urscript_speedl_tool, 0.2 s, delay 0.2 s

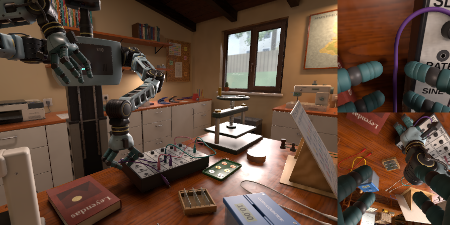R -280 -11 573, 43 90 -7, 16 0 99, 47, tips 19 -32 131, 19 31 131, -19 32 131, -19 -32 131. L -173 320 623, 0 100 0, 80 0 60, 20, tips 19 18 109, 19 -18 109, -19 -17 109, -19 18 109. Base. Camera 1135, 0 18 98, 100 1 0

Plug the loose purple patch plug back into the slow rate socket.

speedl(in_tool([0.000, 0.000, 0.000, 0.00, 0.00, 0.00]), a=5) # right
rq_move(147) # right
set_thumb([0.000, 0.000, 0.000]) # right
set_index([0.000, 0.000, 0.000]) # right
set_middle([0.000, 0.000, 0.000]) # right
set_ring([0.000, 0.000, 0.000]) # right
speedl(in_tool([0.000, 0.000, 0.000, 0.00, 0.00, 0.00]), a=5) # left
rq_move(231) # left
set_thumb([0.000, -0.026, 0.000]) # left
set_index([0.000, 0.026, -0.001]) # left
set_middle([0.000, 0.026, -0.001]) # left
set_ring([0.000, -0.026, -0.001]) # left
set_base([0.000, 0.000, 0.00])
